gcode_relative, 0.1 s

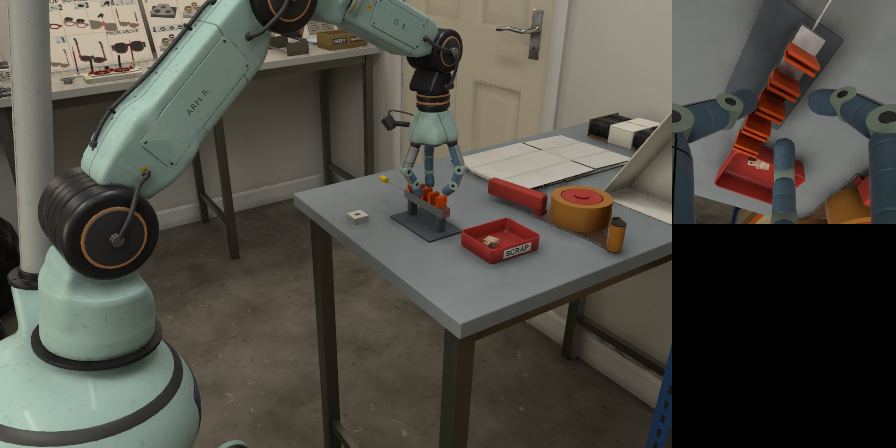R 562 71 79, 0 -3 -100, 100 -3 0, 43, tips 0 -31 146, 25 14 146, -25 15 147. Camera -118 -754 522, 44 78 -44, 86 -51 -4

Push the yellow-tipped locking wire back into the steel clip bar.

G91 G1 X0.2 Y1.7 Z7.7 A0.0 B0.0 C1.7 S45.1
